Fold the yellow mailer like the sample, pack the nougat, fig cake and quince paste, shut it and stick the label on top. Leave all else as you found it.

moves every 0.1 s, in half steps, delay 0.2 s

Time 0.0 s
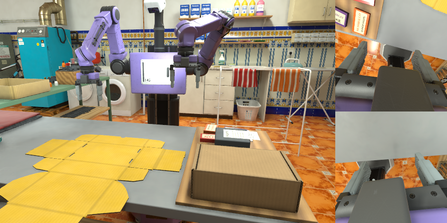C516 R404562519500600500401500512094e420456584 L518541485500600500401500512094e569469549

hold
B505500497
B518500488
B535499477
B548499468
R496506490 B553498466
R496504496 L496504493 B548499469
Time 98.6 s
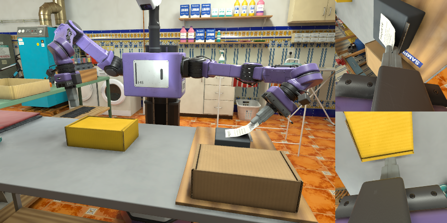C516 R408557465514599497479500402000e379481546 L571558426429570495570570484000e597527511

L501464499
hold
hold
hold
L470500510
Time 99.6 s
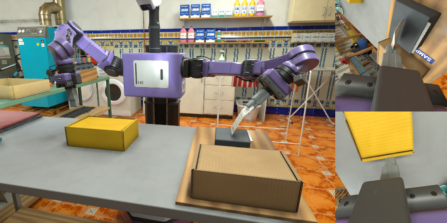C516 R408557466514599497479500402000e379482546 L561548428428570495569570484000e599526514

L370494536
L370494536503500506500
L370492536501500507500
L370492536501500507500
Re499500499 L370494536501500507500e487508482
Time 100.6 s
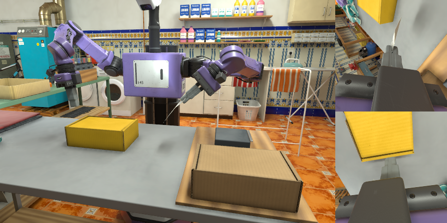C516 R408557465514599497479500402000e379482546 L507546444423564496563576486000e597527512

L372506536500500506500
Re501500499 L372508536500500506500e452508452
L372508536e445508450
L371508535500500506500e438508449
L371508535500498506500e432500449
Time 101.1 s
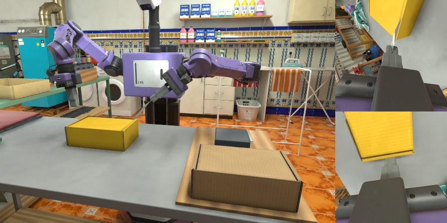C516 R408557466514599497479500402000e379481546 L479547451421561497561578486000e588528502

L371508535501498507500e430498451
L371508535e423502453
L375510533501500504500
L391522529501500504500
R503502500 L418538522
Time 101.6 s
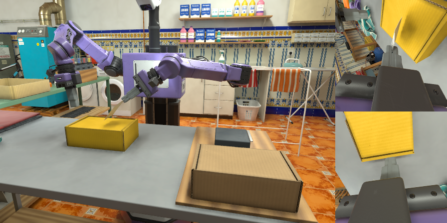C516 R408557466514599497479500402000e379481546 L452549459418558497558581487000e572529491

R516506502 L463554511500498503500
R533512502e507502490 L503564500
R557522503500500503500e521500482 L528568492
R575530502501500504500e533498473 L533568493
R581542502501500507500e545498466 L523560494
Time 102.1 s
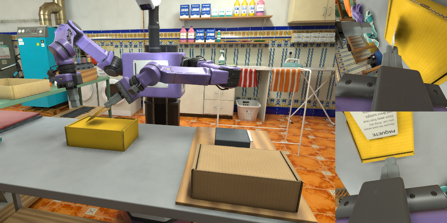C516 R410558466514599497479500402000e381481544 L440559463417556497556582488000e567532489

R576552500503502509500e548500461 L510550499
R555558502501502510500 L503532500
R530558502501500510500 L500516500
R510552501
R501540501
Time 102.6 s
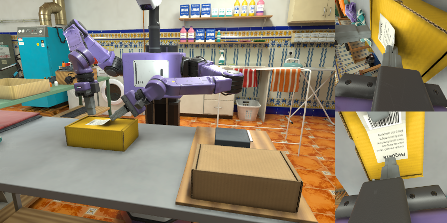C516 R426569466507600499479500402000e390482537 L444570462417556497556582488000e569537491

R500524500
hold
hold
hold
L500498500503502500510
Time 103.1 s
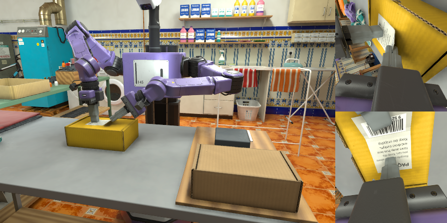C516 R426573466505600498479499402000e391483535 L444569462417556496556582487000e569537491

L504494499503502500512
L520488494
L540482489500500500507
L558468485
R500508500501500501500 L572454482500500500518e556488529
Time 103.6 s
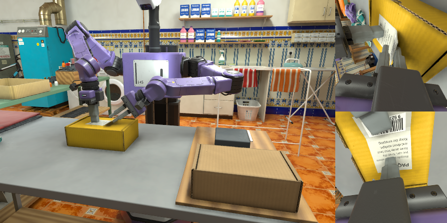C516 R426573466505600498479499402000e391483535 L447568462417556497556582488019e571536492

R500492500503500506500 L586438479e562482534
R504478499504500510500 L595432479501500499516e565484540
R533472493503500509500 L596430478
R561478488 L592432482500500500507
R561502490 L575444485
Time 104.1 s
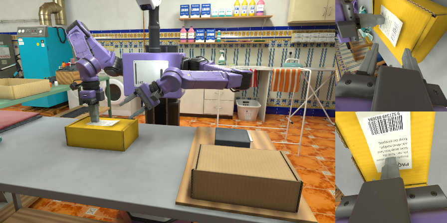C516 R427571465501600500479500402000e394481535 L464556457417556497556582488053e583533499

R540522492 L558460488
R513530496 L531478492
R500526497
R499516499
R499508501 L500500500
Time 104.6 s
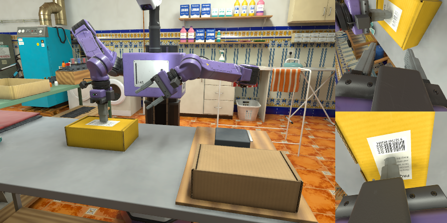C516 R435573464500600500479500402000e400483531 L476548455417556497556582488060e590530504

R499492501
R506476500
R533472493
R561478488
R562502489
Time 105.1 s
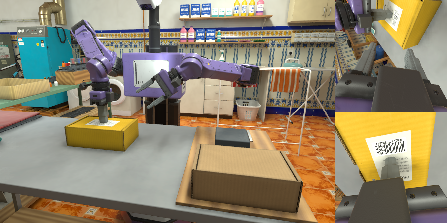C516 R436572464500600500479500402000e401482532 L476548455417556497556582488060e589530503

R542520492
R514530497
R500526500
R499518501
hold
